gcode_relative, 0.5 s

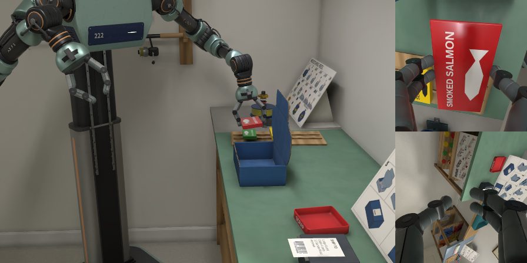R 520 -300 388, 46 33 -82, 30 81 50, 25, tips 0 -22 146, 12 20 146, -12 20 146. L 371 451 121, 18 8 -98, -62 -76 -17, 75, tips 0 48 145, 12 -44 146, -12 -44 147. Base. Camera 1588 -853 664, -73 61 -31, 65 76 -2

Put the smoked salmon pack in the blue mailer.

T1 G91 G1 X0.7 Y-0.7 Z-0.5 A0.0 B0.0 C0.0 S25.0
T2 G91 G1 X85.8 Y-82.6 Z-6.5 A0.0 B-0.2 C0.1 S60.0
